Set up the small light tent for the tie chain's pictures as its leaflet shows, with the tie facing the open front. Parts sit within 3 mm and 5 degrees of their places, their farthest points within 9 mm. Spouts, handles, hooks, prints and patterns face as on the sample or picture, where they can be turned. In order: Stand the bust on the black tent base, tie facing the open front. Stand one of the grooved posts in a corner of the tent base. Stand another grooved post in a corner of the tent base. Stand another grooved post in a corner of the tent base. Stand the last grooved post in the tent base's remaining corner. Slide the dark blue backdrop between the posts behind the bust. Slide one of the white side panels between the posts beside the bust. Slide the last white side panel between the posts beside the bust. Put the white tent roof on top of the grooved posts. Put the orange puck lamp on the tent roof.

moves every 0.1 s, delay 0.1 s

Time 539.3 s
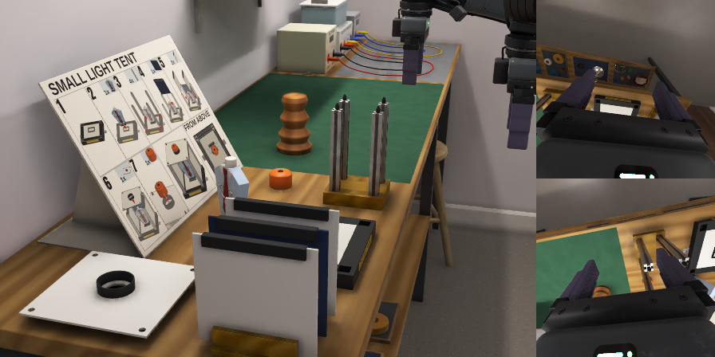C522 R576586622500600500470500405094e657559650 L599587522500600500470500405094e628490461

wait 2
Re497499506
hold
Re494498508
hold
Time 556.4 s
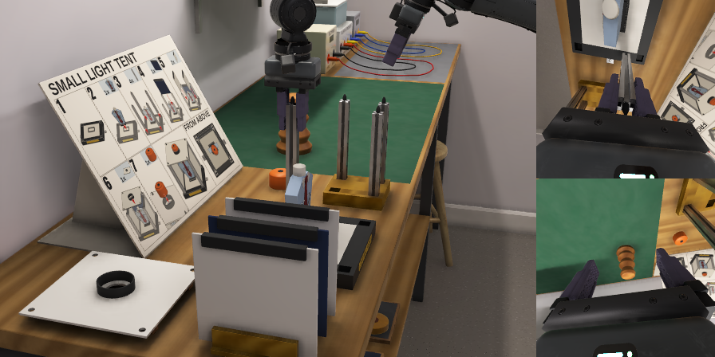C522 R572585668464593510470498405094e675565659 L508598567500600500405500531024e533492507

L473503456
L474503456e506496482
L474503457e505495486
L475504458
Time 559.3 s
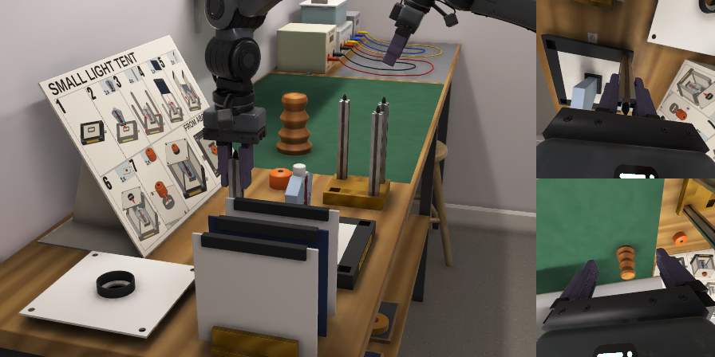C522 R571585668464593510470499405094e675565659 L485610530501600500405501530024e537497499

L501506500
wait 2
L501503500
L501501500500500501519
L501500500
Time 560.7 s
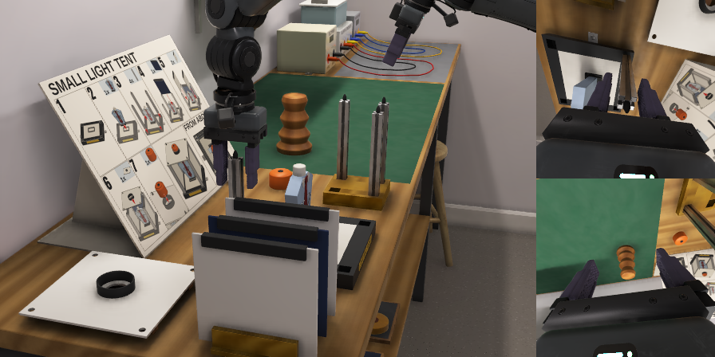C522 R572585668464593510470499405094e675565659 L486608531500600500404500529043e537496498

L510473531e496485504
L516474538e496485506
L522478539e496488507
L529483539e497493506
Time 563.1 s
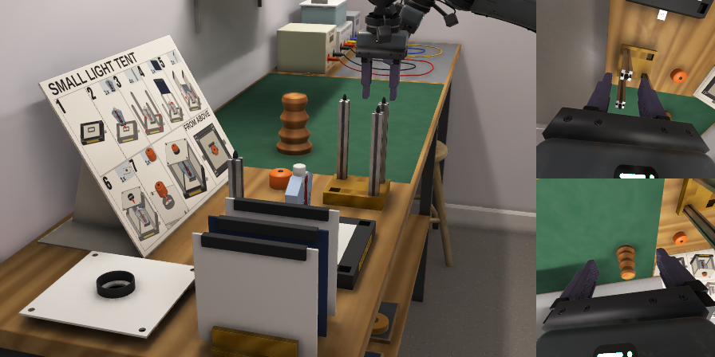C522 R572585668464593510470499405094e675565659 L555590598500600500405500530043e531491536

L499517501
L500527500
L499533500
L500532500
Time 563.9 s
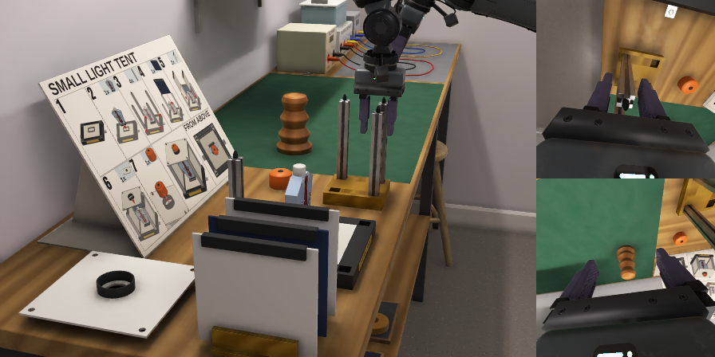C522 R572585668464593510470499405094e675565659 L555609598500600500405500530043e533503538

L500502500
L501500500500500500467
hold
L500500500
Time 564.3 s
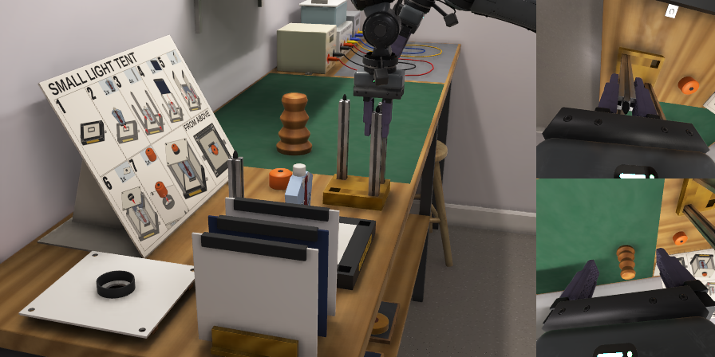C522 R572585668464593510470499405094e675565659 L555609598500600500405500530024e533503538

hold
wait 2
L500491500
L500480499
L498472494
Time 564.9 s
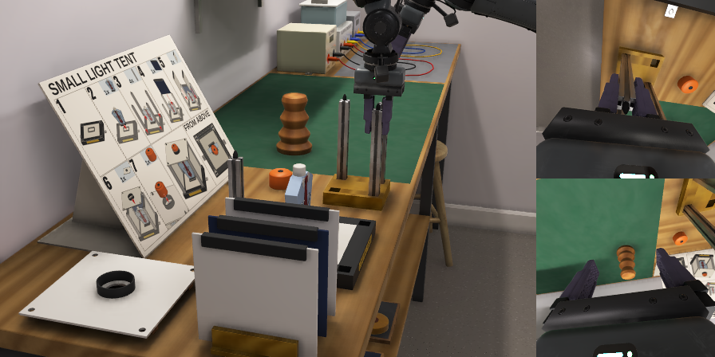C522 R572585668464593510470499405094e675565659 L555607598500600501405500530024e532502538

L496469487
L492479472
L488492459e499486458
L486500450
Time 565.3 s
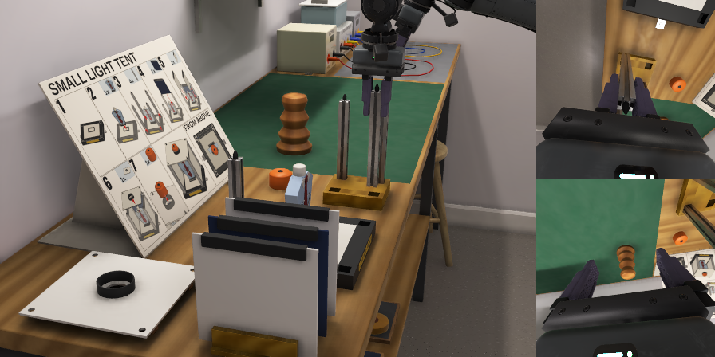C522 R572585668464593510470498405094e675565659 L551597587500600500405500530024e531493525

L485501448
L486502447
L486503447
L485503447499500500500e518492451
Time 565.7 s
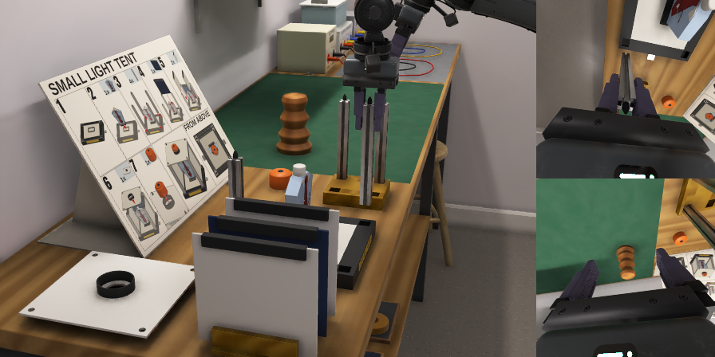C522 R572585668464593510470498405094e675565659 L545597567500600501405500530024e533491506

L485502447e521490452
L484502448e525494454
L485503448e528497456
L485503448e532501457
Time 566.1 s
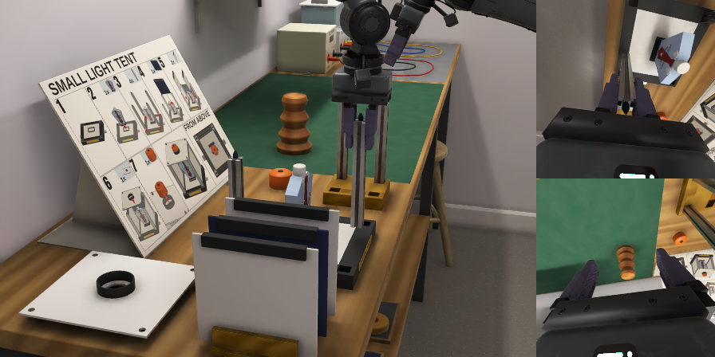C522 R572585668464593510470498405094e675565659 L538599541500600500405500530024e546488480

L485504449e533505462
L487506453e529502469
L489506461e522499478
L492506474
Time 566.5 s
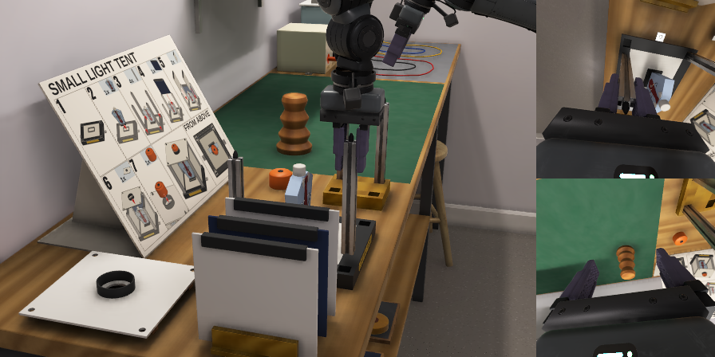C522 R572585668464593510470498405094e675565659 L532601521500600500405500530024e558489466

L495506485
L498504494
hold
hold
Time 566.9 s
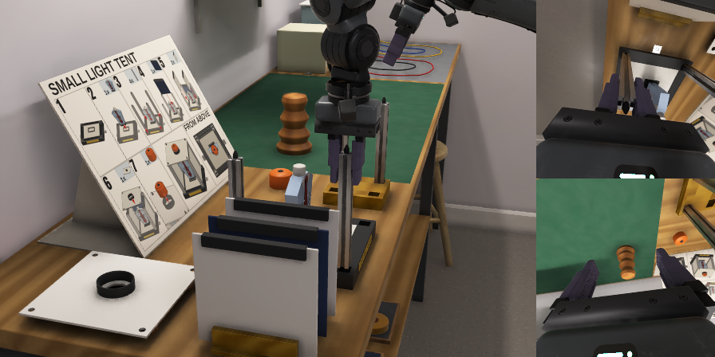C522 R572585668464593510470499405094e675565659 L530603516500600500405500530024e560490465

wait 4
L500499501
hold
hold
L500500500
hold
L501502499
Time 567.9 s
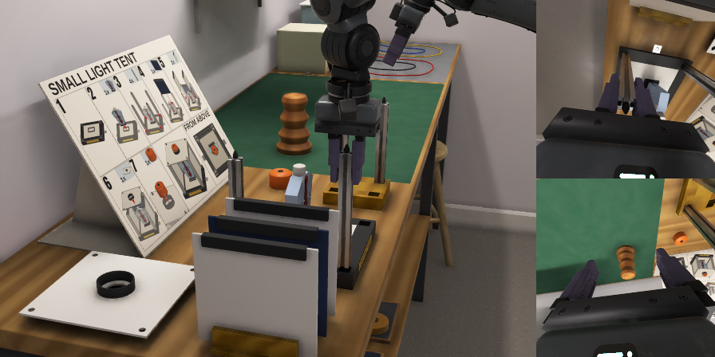C522 R572585668464593510470499405094e675565659 L530603517500600500405500530024e560490465

L501504499
L501505499
L500505500
L500505500
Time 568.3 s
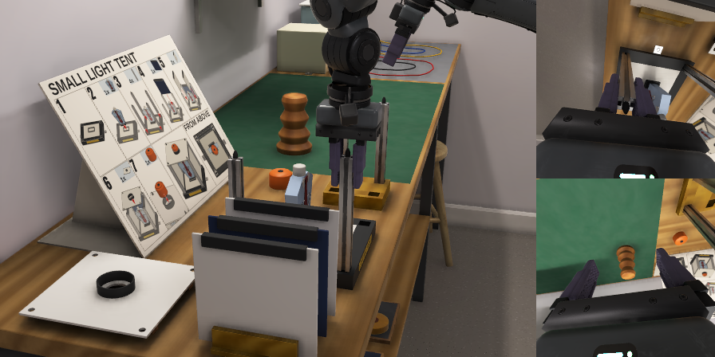C522 R572585668464593510470499405094e675565659 L531605516500600500405500530024e559490465

L500505500
L500505500
L501506500
L501507500
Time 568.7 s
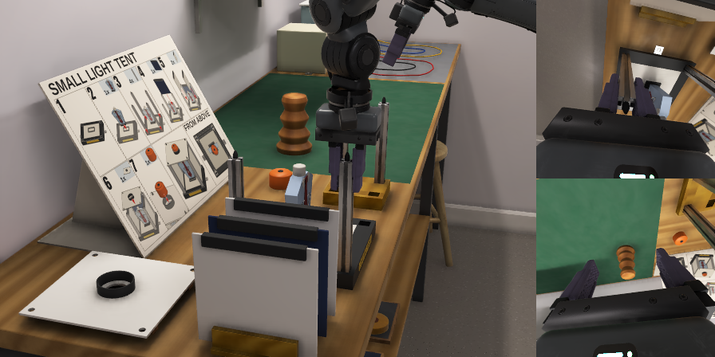C522 R571585668464593510470499405094e675565659 L531606517500600500405500530024e559491466

L500507500
L500506500
L501506500
L501507500501500501500
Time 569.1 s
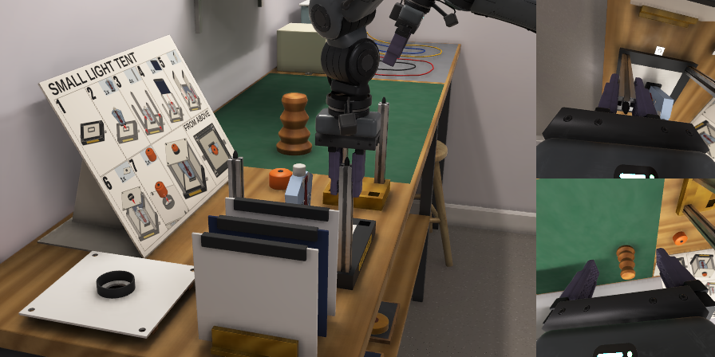C522 R571585668464593510470499405094e675565659 L531608517500600500405501530024e558492466

L501507499501499501500
L501507500
L501506500e502505499
L501507500e502508500
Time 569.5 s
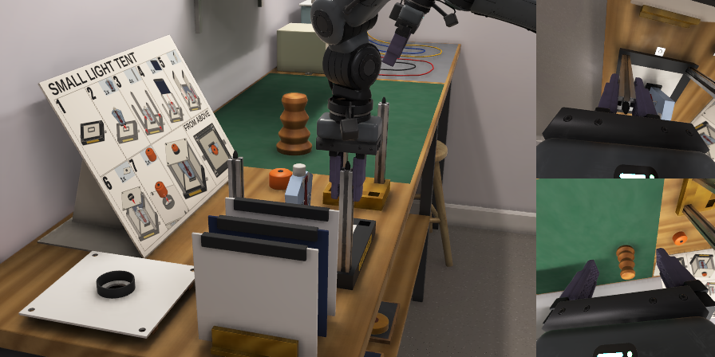C522 R571585668464593510470498405094e675565659 L531609516500600500405500530024e559493466

Le501505500
hold
hold
L501504500
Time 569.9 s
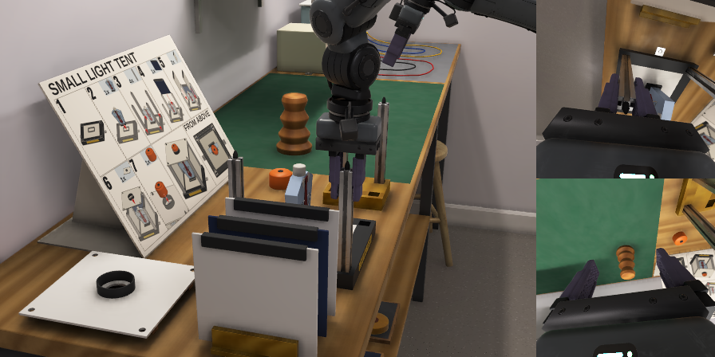C522 R571585668464593510470498405094e675565659 L531609516500600500405500530024e559493466

L501501500500499501519
hold
hold
L500500500
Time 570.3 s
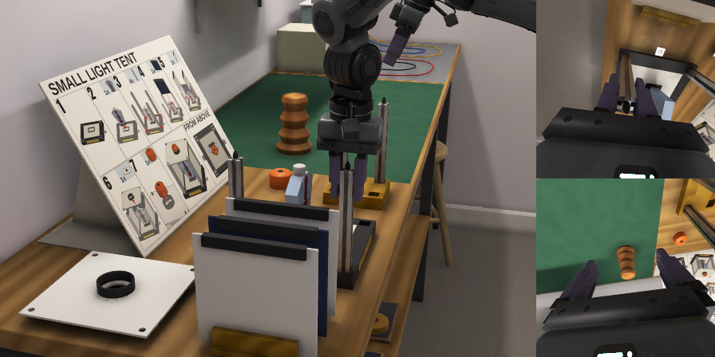C522 R572585668464593510470499405094e675565659 L531610516499600500404499529034e559493466

hold
hold
L500499500
L501492502
L501484507
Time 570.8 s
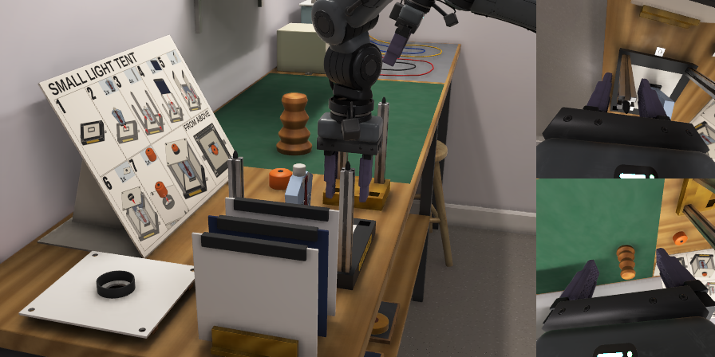C522 R572585668464593510470499405094e675565659 L531609516499600500404499529043e560493465

L503481521
L505482537
L506487549500501500500
L507491553e468502535
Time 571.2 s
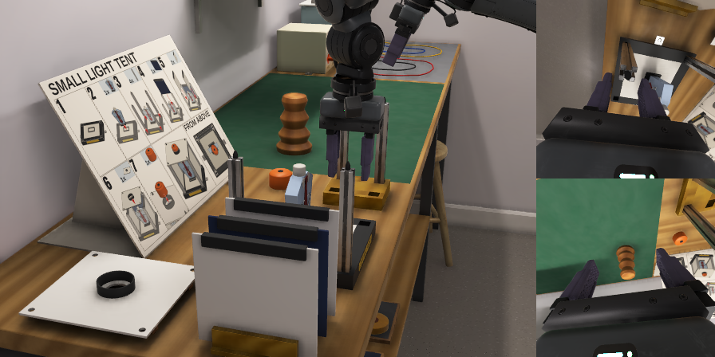C522 R572585668464593510470499405094e675565659 L533602525499600500404499529043e557492468

L508495554e467502540
L507496554e469504544
L507496555500500499500e472506546
L506495555e475505549
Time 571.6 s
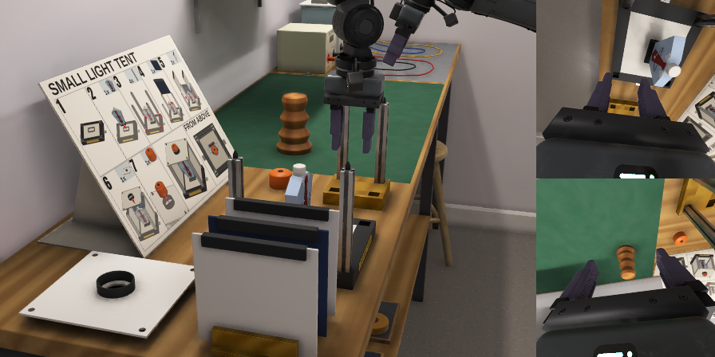C522 R572585668464593510470499405094e675565659 L536599549499600500404499530043e543493485

L505494555e478502551
L505494554
L504493554
L503492554500501500500
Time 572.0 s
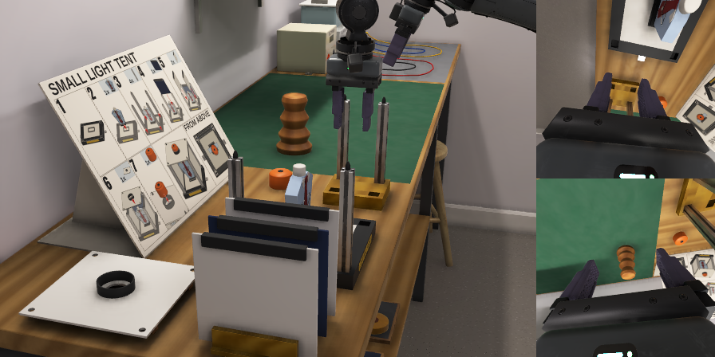C522 R572585668464593510470499405094e675565659 L539596576500600500404500530043e532495513

L502491554
L502491554
L502491554e500495553
L502491553e502484553
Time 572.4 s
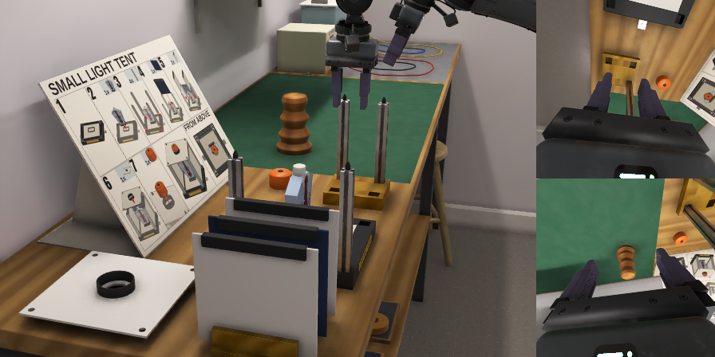C522 R572585668464593510470499405094e675565659 L540593596500600500405500530043e531496530

L500493548e505486549
L500495541e508495540
Re500497496 L501498529e507500527
L501503516
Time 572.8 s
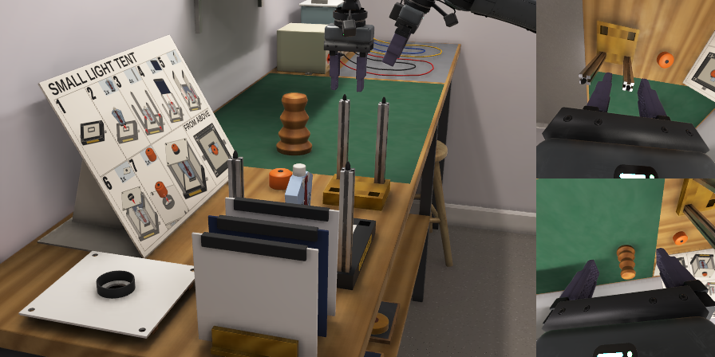C522 R572585668464593510470499405094e675565659 L541589618500600500405500530043e533492551

L500503506
hold
L499500500
hold
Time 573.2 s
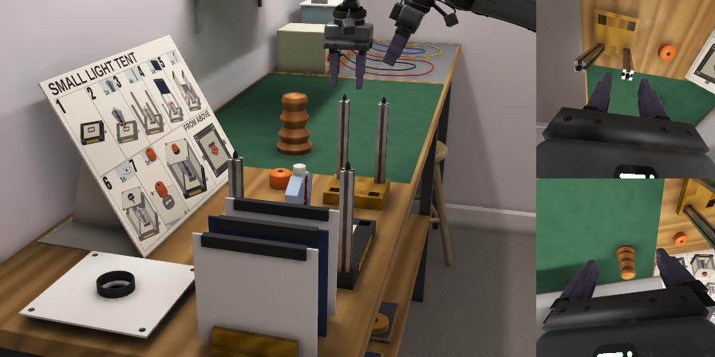C522 R572585668464593510470499405094e675565659 L541590622500600500405500530043e535492555

hold
hold
hold
L500500499
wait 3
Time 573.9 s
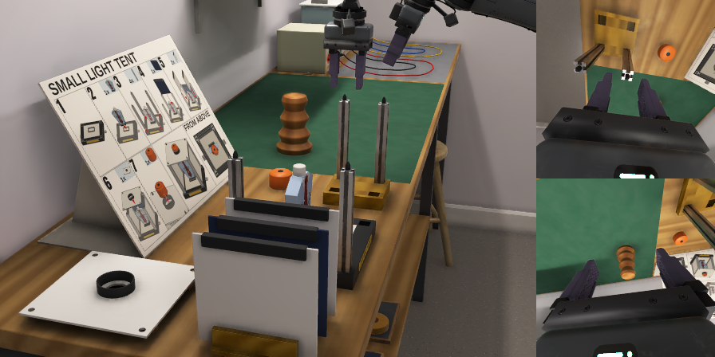C522 R572585668464593510470499405094e675565659 L541590622500600500405500530043e534492555

L498508501
L497517501
L499527501
L500533501
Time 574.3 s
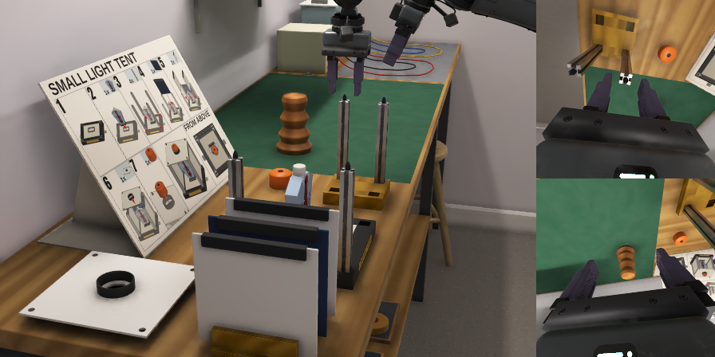C522 R572585668464593510470499405094e675565659 L540595622500600500405500530043e535494556

L500532500
L499526500500500500460
L500517500500500500460
L500510500500500500460
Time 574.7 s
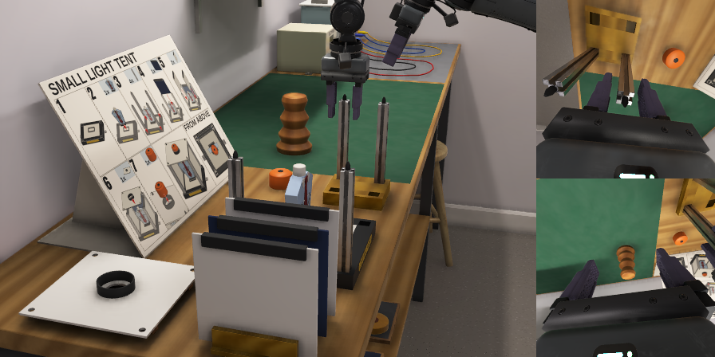C522 R572585668464593510470499405094e675565659 L540609622500600500405500530043e538504558

L500505500
L500501500500500500460
hold
hold
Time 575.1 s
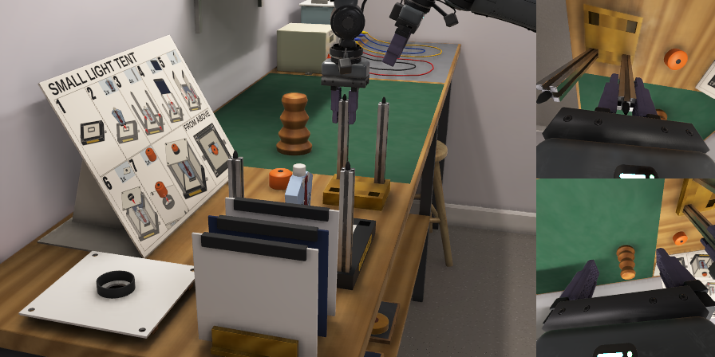C522 R572585668464593510470499405094e675565659 L540610622500600500405500531024e538504559

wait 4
L500491500
L499480499e495484495
L495472496
L491471490
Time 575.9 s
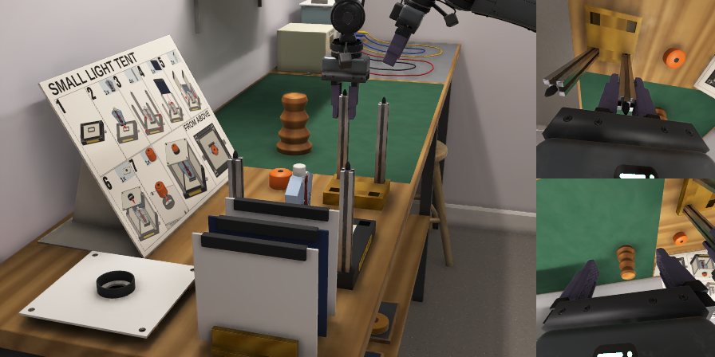C522 R572585668464593510470499405094e675565659 L540606622500600500405500530024e537501558

L481480478
L472493466
L467502460
L465506459
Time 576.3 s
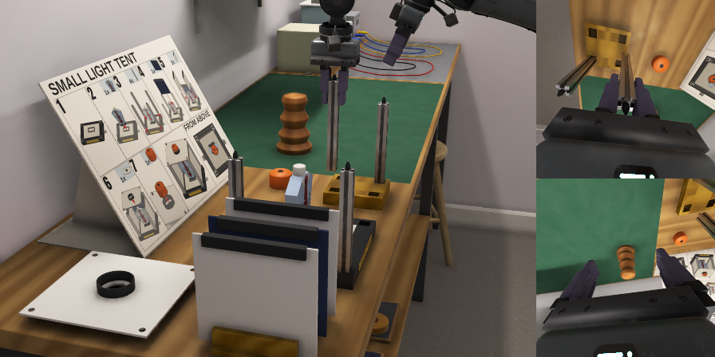C522 R572585668464593510470498405094e675565659 L530597611500600500405500530024e532495544

L465507459e496495467
L465506459e498494468
L465505459e499496471
L465504459e500496474
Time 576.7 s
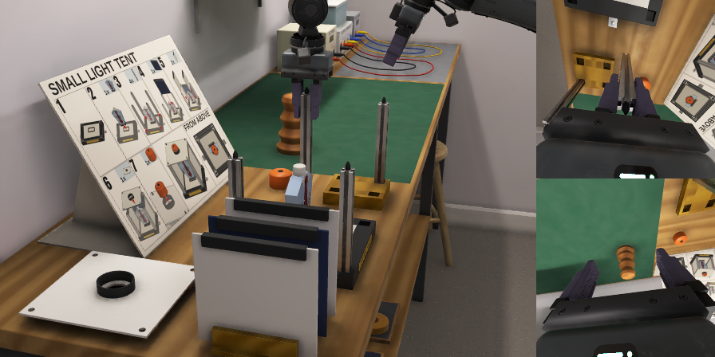C522 R572585668464593510470498405094e675565659 L516600595500600500405500531024e531494533

L468504463
L473504470
L482505479
L490503487
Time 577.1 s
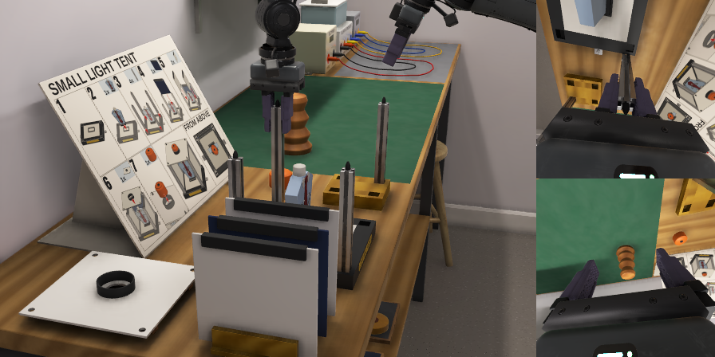C522 R572585668464593510470498405094e675565658 L501602578500600500405500530024e531493523

L495502494
hold
hold
hold
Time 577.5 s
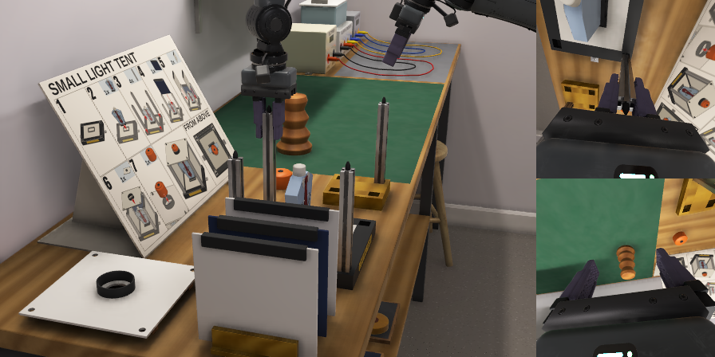C522 R572585668464593510470499405094e675565658 L500603576500600500405500530024e531493523

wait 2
L500500501
L501502501
L501503500
L500504500
L500505500
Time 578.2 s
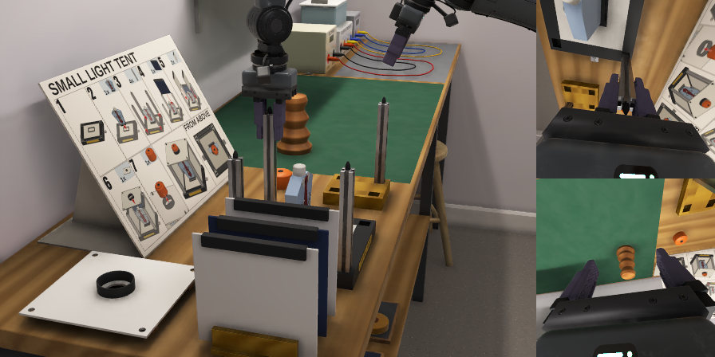C522 R572585668464593510470499405094e675565658 L500604576500600500405500530024e531494523

L500505500
L500505500
L500505500
L500506500
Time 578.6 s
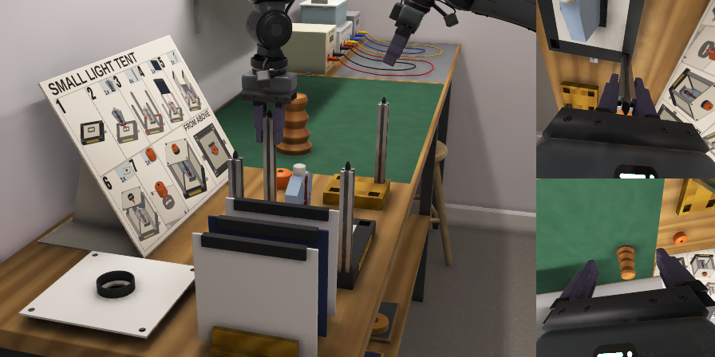C522 R572585668464593510470499405094e675565658 L500606576500600500405500530024e531495524

L500506500
L501506501
L501507501
L501507500
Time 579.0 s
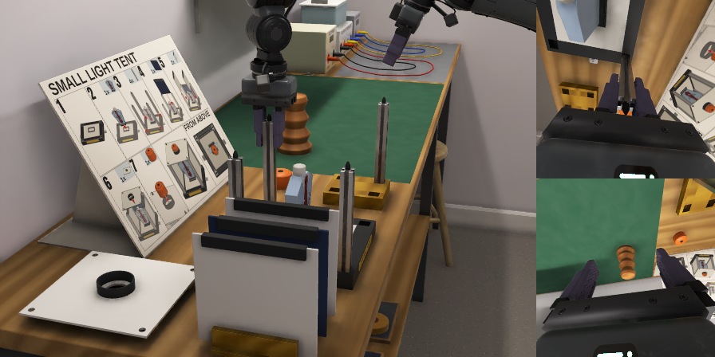C522 R571585668464593510470499405094e675565658 L500608576500600499405500530024e531497524

L501507500501499501500
L501507500
L500507500
L500505500501500500500
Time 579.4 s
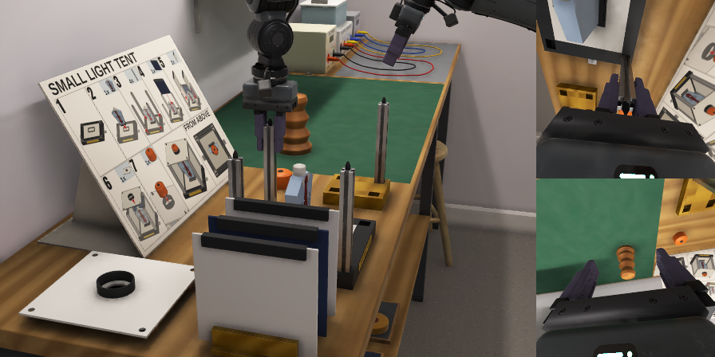C522 R572585668464593510470499405094e675565658 L500610576500600500404500529024e531498524

hold
hold
L501502500
L501500500501500500519
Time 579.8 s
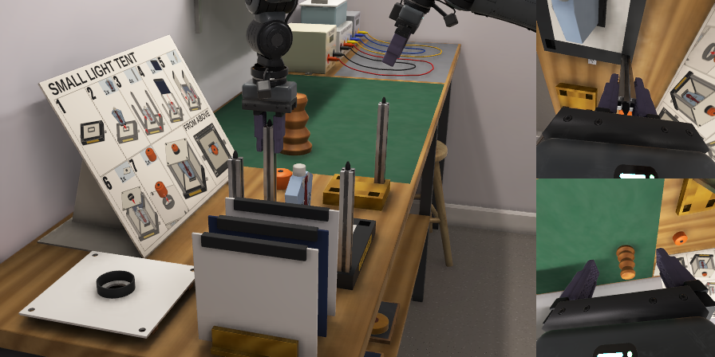C522 R571585668464593510470499405094e675565658 L500610576500600500404500529024e531498524

hold
L500499501
hold
hold
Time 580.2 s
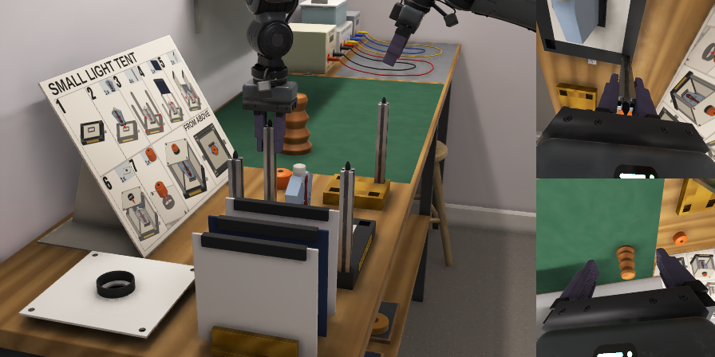C522 R572585668464593510470499405094e675565659 L500610576500600500404500529033e531498524

L500500500500500500500
L500499500
L501492501
L502485505
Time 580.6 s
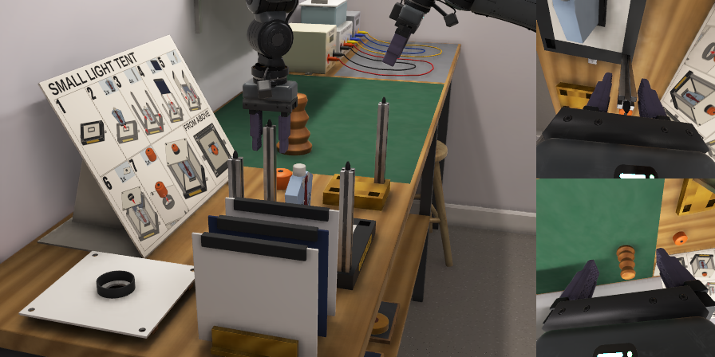C522 R572585668464593510470499405094e675565659 L500609576500600500404500529043e531498524

L508482517e498488507
L516484531
L522488541
L526492543
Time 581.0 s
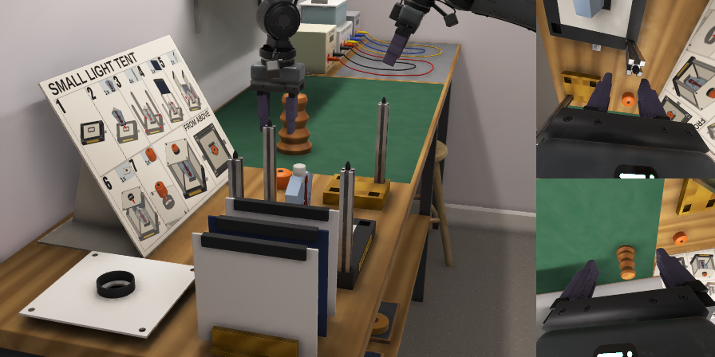C522 R572585668464593510470499405094e675565659 L506601588500600500404500529043e531494530

L532492541
L538490535e501497521
L543488529e501495517
L545486524e501496514
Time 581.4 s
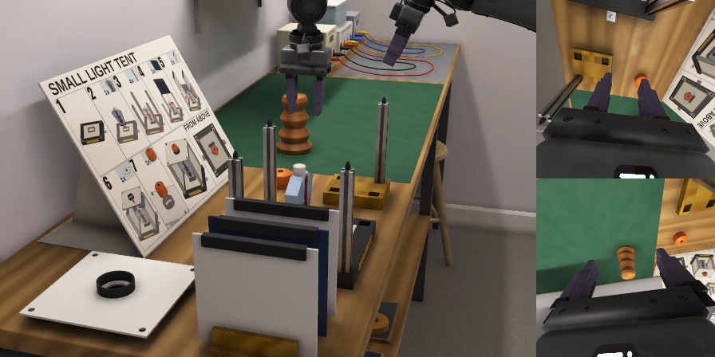C522 R572585668464593510470499405094e675565659 L523597604500600500404499529043e531493539

L547484520e501495513
L547484517
L548485515
L549487514
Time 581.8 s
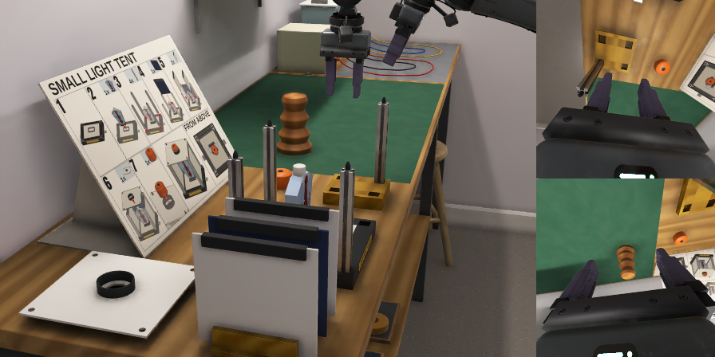C522 R571585668464593510470499405094e675565659 L543590611499600500404499529043e532492545

L545492513e504491521
L537498511e505490523
L523504507e504499515
L512508503e503504509
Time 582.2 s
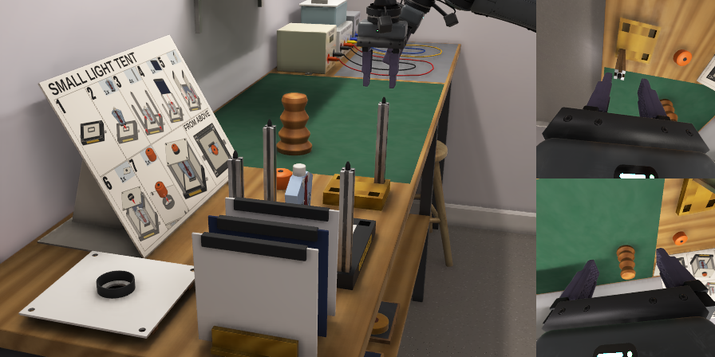C522 R572585668464593510470499405094e675565659 L559589616499600500404499529043e534490554

Le501503503
L501501500
hold
hold
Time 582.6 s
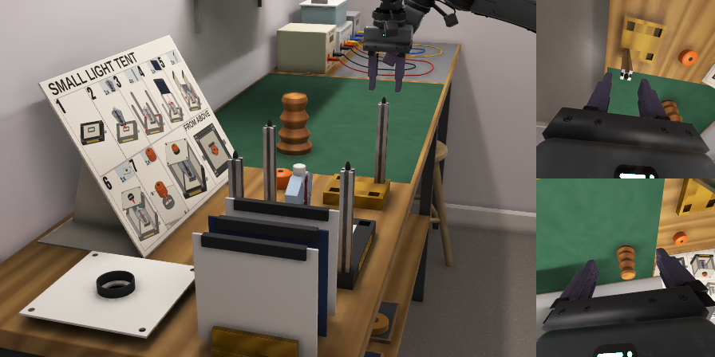C522 R572585668464593510470499405094e675565659 L561590616500600500404500530043e534491555

L498508501
L498517501500501500500
L499527500
L499534500
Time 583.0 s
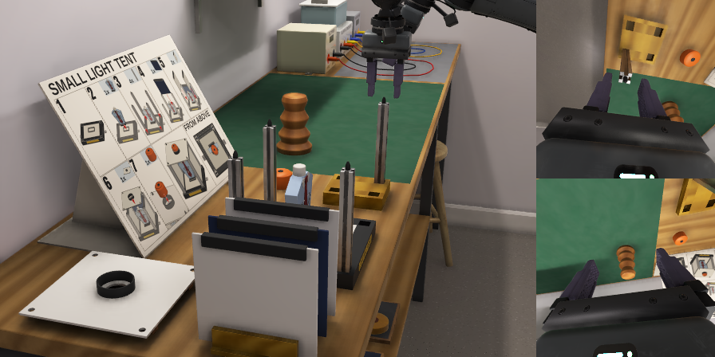C522 R572585668464593510470499405094e675565659 L560597616500600500405500530043e535495556

L500532500
L500526500500500500460
L500517500500500500460
L500510500500500500460
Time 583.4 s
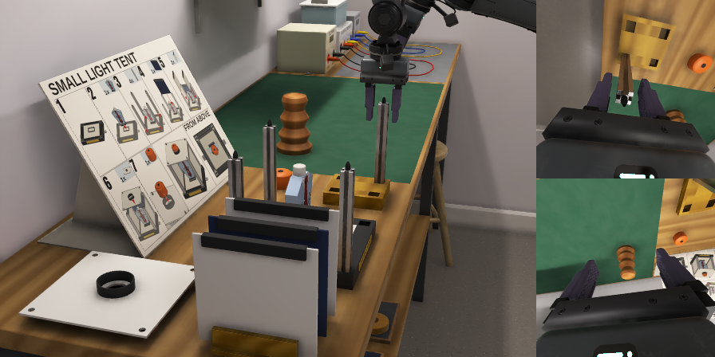C522 R572585668464593510470499405094e675565659 L560608616500600500405500530043e536501557

L500505500
L500502500500500500469
Le500497502
hold
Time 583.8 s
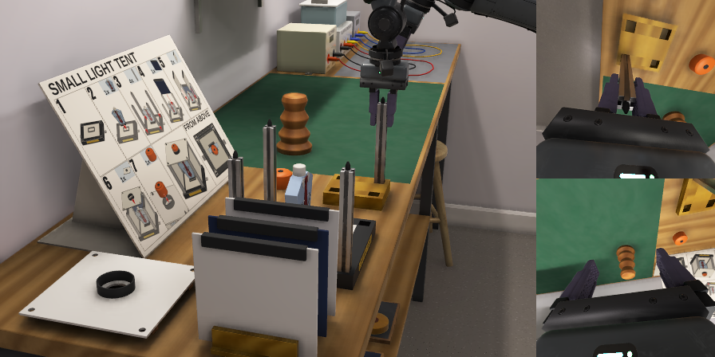C522 R572585668464593510470499405094e675565659 L560609616500600500405500530024e537503557

hold
hold
hold
L501492500
L501483499
